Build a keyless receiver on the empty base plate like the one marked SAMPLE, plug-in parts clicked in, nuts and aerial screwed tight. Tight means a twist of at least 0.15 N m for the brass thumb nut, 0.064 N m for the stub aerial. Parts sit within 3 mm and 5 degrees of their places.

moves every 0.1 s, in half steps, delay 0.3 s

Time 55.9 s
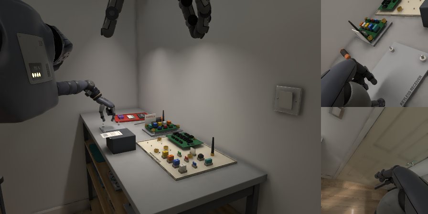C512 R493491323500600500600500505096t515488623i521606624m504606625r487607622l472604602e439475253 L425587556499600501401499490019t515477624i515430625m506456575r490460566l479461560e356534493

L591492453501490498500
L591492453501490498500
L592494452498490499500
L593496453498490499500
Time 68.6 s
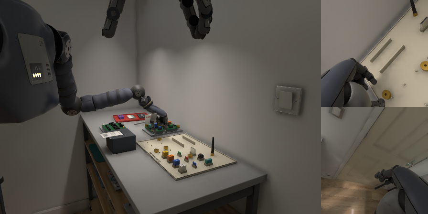C512 R493491323500600500600500505096t515488623i521606624m504606625r487607622l472604602e439475253 L496589512500600500402500481019t515477624i515429625m507456574r490460566l478461559e395553494

hold
L500502500
L498516499
L497530498
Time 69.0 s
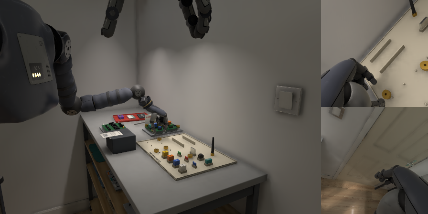C512 R493491323500600500600500505096t515488623i521606624m504606625r487607622l472604602e439475253 L496589512500600500402500482019t515477624i515429625m507456574r490460566l478461559e395553495

L497536500
L500538500
L500530500
L500518500
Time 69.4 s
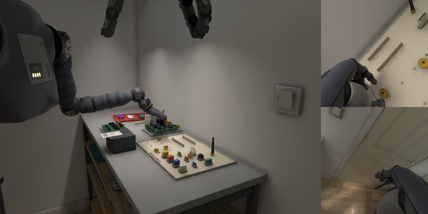C512 R493491323500600500600500505096t515488623i521606624m504606625r487607622l472604602e439475253 L496594512500600500402500482019t515477624i515429625m507456574r490460566l478461559e394554493

L500508500
hold
L500500500
Lt500496500i500504500
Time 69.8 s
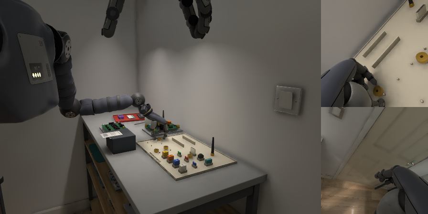C512 R493491323500600500600500505096t515488623i521606624m504606625r487607622l472604602e439475253 L496599511500600500402500482019t515477624i515429625m507456574r490460566l478461559e394555492

Lt500495500i500505500
Lt500495500i500505500
Lt500495500i501506500
Lt500496500i501505500
Lt500496500i501506500
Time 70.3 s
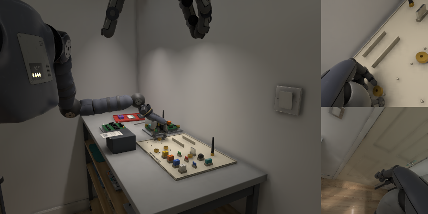C512 R493491323500600500600500505096t515488623i521606624m504606625r487607622l472604602e439475253 L496599511500600500402500482014t515473624i515433625m507456574r490460566l478461559e394555492

Lt500498499i500503499
Lt501492497i501509497m500500499r500500499l501500499
Lt501486495i502513495m500500497r500500497l501500497
Lt501484495i502514495
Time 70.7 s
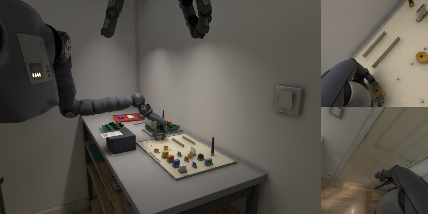C512 R493491323500600500600500505096t515488623i521606624m504606625r487607622l472604602e439475253 L496599511500600500402500482009t515471625i516437626m507456574r490460566l478461559e394555492

Lm500500497r500500497l501499497
Lt502485496m500500497r500500497l501499498
Lm500500497l501499498
Lt503485496m500500497r500499497l500500498
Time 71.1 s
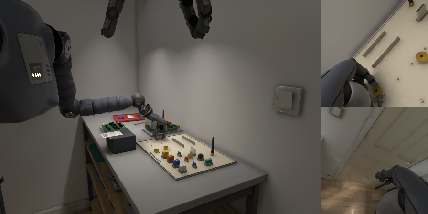C512 R493491323500600500600500505096t515488623i521606624m504606625r487607622l472604602e439475253 L496599511500600500402500482007t514469624i515439625m507456571r490460562l479461556e394555492

hold
L500496500m500500497r500499497l500500498
L499482502500498500500
L494464505500496500500m500500497r500499498l500499498
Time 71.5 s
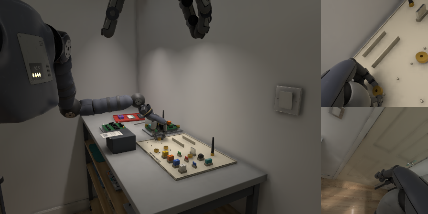C512 R493491323500600500600500505096t515488623i521606624m504606625r487607622l472604602e439475253 L496599511500600500402500482007t514469624i515439625m507456568r490459560l479460554e394555492

L477452523500486500500
L457450543500474500500m500499498r500499499l500499499
L442458557500466500500
L436468565500460500500
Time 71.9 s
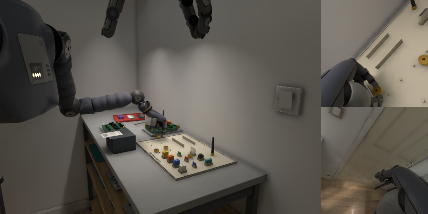C512 R493491323500600500600500505096t515488623i521606624m504606625r487607622l472604602e439475253 L494592514500600500403500477007t515469624i515439625m507456564r490458557l478459552e392554493

L432478569500458500500
L431484571499458502500
L431488571500456503500
L431490571502456501500
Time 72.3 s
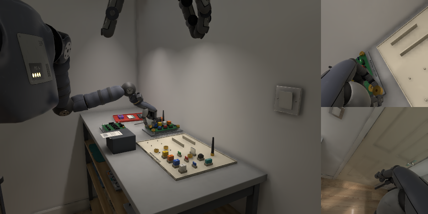C512 R493491323500600500600500505096t515488623i521606624m504606625r487607622l472604602e439475253 L480585527501600500413501450007t515469624i515439625m507455563r490458556l478459551e384553491

L430496570502456501500
L430498570502456501500
L431500571500456500500
L431502571499456502500
